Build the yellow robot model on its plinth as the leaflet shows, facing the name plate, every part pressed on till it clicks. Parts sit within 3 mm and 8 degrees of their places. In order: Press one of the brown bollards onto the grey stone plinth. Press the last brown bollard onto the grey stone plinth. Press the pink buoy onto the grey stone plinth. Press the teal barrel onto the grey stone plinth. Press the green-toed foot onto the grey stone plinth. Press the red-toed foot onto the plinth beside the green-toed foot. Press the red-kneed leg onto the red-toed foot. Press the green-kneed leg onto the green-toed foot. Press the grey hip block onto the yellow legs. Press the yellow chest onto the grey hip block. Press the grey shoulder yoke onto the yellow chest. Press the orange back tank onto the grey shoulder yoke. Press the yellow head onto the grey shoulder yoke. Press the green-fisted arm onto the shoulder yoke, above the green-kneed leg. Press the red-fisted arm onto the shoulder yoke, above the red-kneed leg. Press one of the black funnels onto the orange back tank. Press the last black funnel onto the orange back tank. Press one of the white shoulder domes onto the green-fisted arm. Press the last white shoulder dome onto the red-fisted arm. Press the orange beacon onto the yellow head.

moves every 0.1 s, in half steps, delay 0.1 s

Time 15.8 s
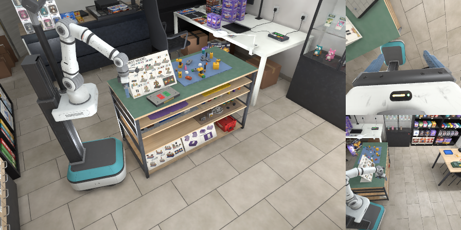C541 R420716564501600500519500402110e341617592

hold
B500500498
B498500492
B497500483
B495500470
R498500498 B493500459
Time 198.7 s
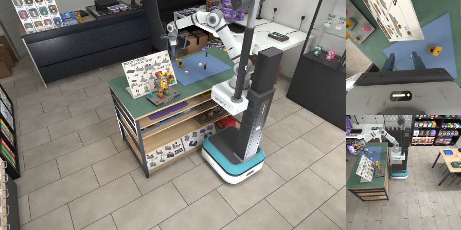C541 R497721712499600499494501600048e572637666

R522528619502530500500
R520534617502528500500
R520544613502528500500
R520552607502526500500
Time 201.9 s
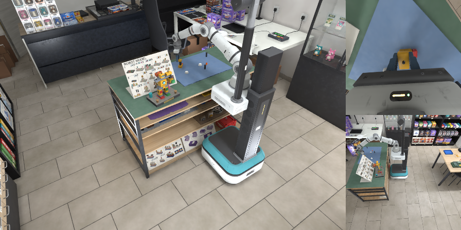C541 R505761755500600500530500596029e564665693

R499424486502506500500
R498400466500514500500
R493392442500522500500
R490398421500530500500
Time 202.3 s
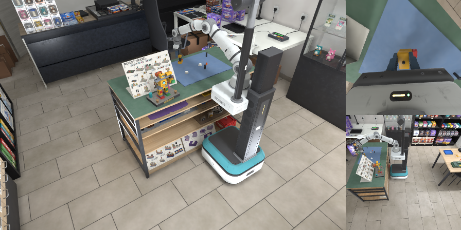C541 R505746750499600501535500593029e567658689

R491410407500536498500
R491418401498538498500
R489424399498540500500
R488430395498542500500
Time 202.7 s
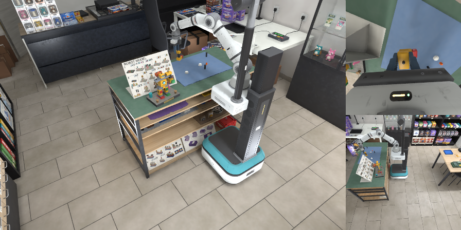C541 R503728732500600501557500582029e570644676

R488436393500544500500
R486440393500546500500
R484442393500548500500
R482446391498548500500
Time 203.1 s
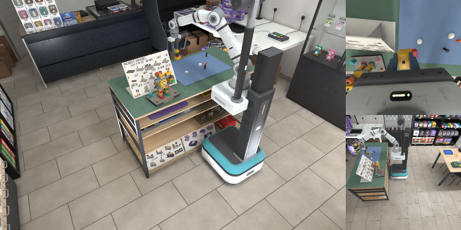C541 R499714708499600501582500557029e576632660

R478450391498548500500
R476452393498550500500
R472456394500552500500
R468460394500554500500
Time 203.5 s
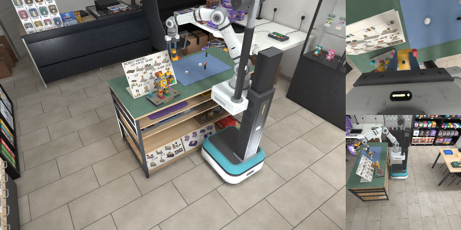C541 R495705689500600501595500530029e577628652

R462464394500554500500
R456468393498554500500
R452474395498554500500
R448480395498554500500
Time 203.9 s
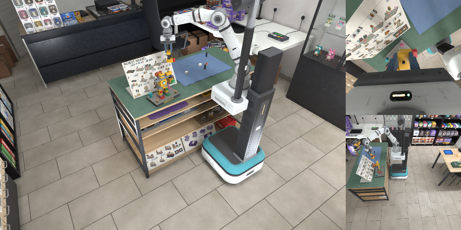C541 R485698665500600500599500488029e574628642

R443488397500552502500
R439494397500552502500
R439504397500552500500
R437512396500550500500
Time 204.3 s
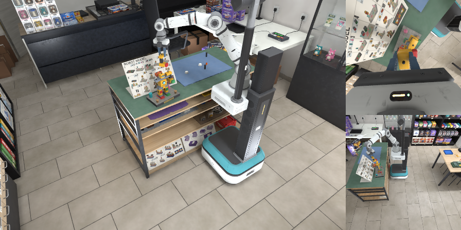C541 R475696647500600500591500458029e568631637

R437526400500548502500
R439540403498546502500
R444564415498540502500
R454590429500532500500
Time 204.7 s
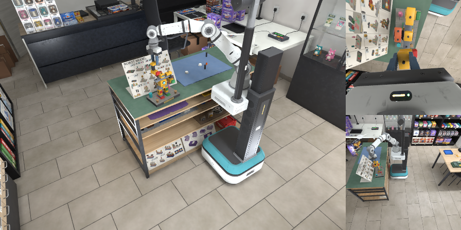C541 R462702628500600500572500431029e557640630

R474606457500522500500
R497606484500512502500
R517584511
R531550526
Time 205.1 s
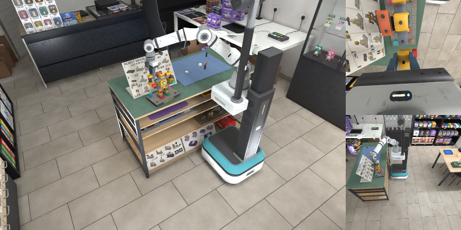C541 R458722620500600500562500422029e549648625

R531522524498500500500
hold
R506500504
hold
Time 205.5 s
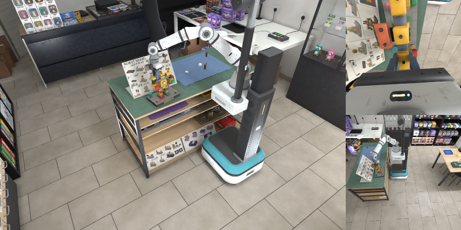C541 R463727624499600499562500421029e552644627

hold
R500502500
R500508500502500500500
R500514500
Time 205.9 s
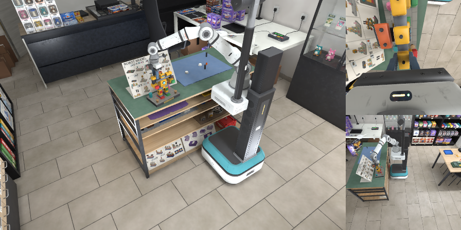C541 R462727624500600500562500421029e552644627

R502516500
R500518500
R500520502
R500522500
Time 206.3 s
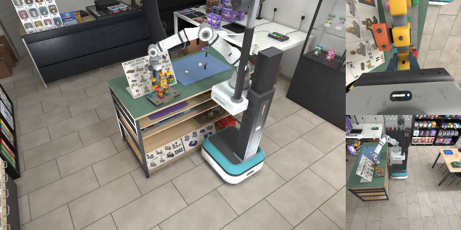C541 R462731624500600500562501421029e551645627

R502530500
R502532500
R500528502
R500516502
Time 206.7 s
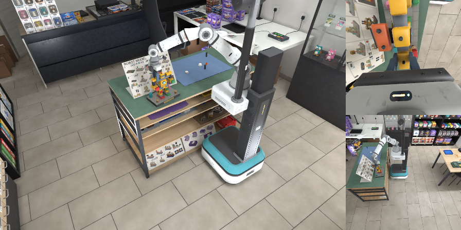C541 R463731624499600501562501421029e551645627

R500504502
R502500500
R502500500
hold
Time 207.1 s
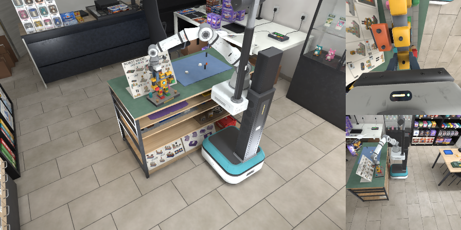C541 R462731624499600500562501421029e551645627

hold
hold
R500500500500500500511
hold
hold
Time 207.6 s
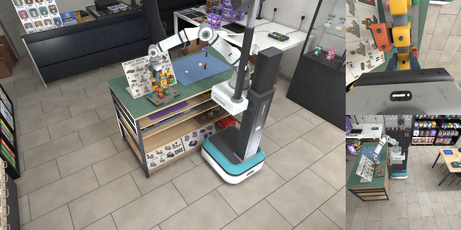C541 R462731624499600500562501421040e552645627

hold
R502496500
R502472500
R506442506
R524422529500492500500
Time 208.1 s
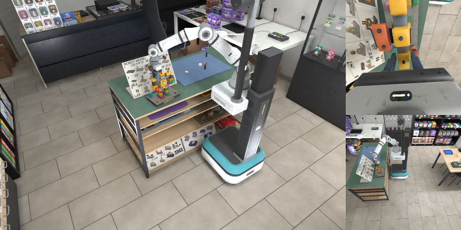C541 R463730624499600500562501421040e552645627

R549422555500482500500
R572442580500474500500
R585464591500470498500
R591486597500468498500
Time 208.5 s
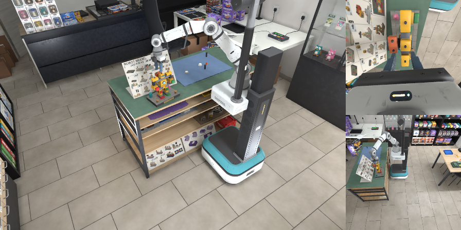C541 R471715633499600500570501428040e562635631

R589496599500468498500
R591502599500468498500
R589506599500468498500
R589512599500468500500
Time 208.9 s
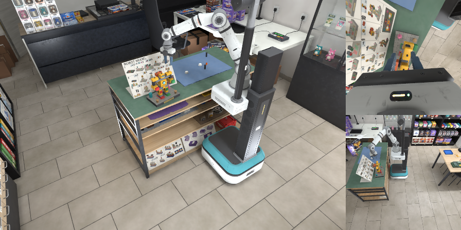C541 R489714653499600500584501445040e576626638

R589514599500468500500
R589518597500468500500
R587520597500466498500
R587524597502468498500
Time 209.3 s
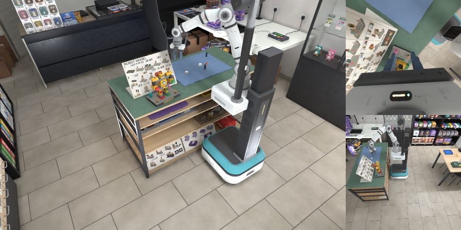C541 R507716672499600499594501465040e588621643

R587526597502468498500
R587528597502468500500
R585530597500468500500
R585534595500468498500
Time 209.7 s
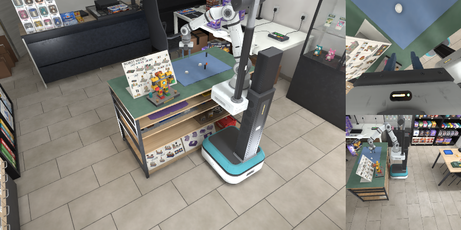C541 R525722691499600500599501487040e595620648

R583536595502468498500
R583540593502468498500
R583542593502470500500
R581548593500470500500
